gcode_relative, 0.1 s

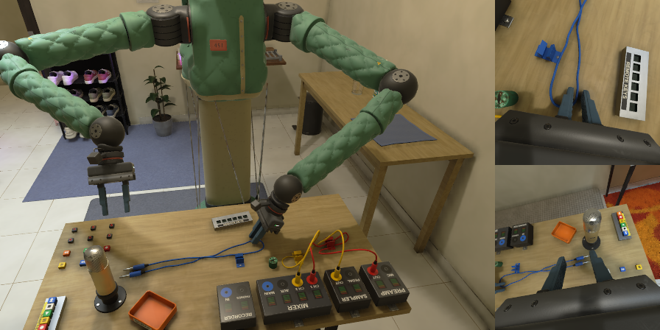R 771 -388 225, 62 4 -79, 6 -100 -1, 44. L 732 -3 15, 6 -50 -87, -99 -12 0, 16. Base. Camera 1482 -157 817, -82 14 -56, 17 99 1

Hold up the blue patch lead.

T2 G91 G1 X0.4 Y-0.3 Z-0.1 A0.0 B0.0 C0.0 S0.0
